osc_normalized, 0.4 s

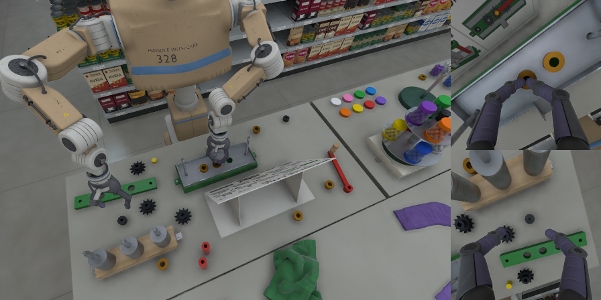R 495 -377 147, 22 -9 -97, -37 -93 0, 68, tips 0 -43 146, 0 42 147. L 402 27 64, 15 -9 -99, -51 -86 0, 0, tips 0 8 146, 0 -8 146. Base. Camera 882 -147 944, -50 22 -84, 35 94 3

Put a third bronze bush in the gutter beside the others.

[0.402, -0.294, 0.050, -0.180, -0.358, -0.191, -0.09, 0.000, 0.000, 0.000, 0.000, 0.000, 0.000, -0.331, 0.301, 0.186, -0.003, -0.016, 0.000, 0.24, 0.000, 0.161, 0.006, 0.000, -0.160, -0.001, 0.000, 0.000, 0.000]
